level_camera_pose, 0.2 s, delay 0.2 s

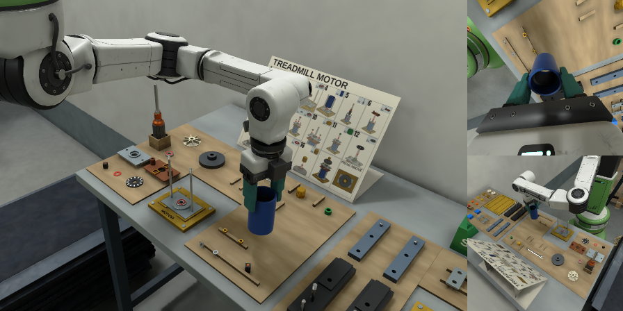R 80 542 666, 0 100 0, 85 0 53, 57. Base. Camera 686, 2 55 84, 100 -3 0
R520636416500600500585500553057 B500500500

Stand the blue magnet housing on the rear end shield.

R499620431498600498584503554048
